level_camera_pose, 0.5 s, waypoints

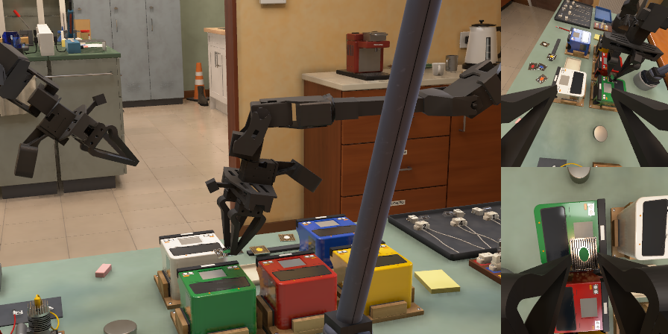R -32 366 966, -21 98 -4, -29 -2 96, 31. L -201 244 1024, 73 66 19, 36 -13 -92, 66. Camera 494, 0 25 97, 100 2 0
R492591492479598496471498596031 L450561506573566519536487408066

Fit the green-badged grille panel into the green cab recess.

R487594491476597493472500596030 L450561506573566519537487408066
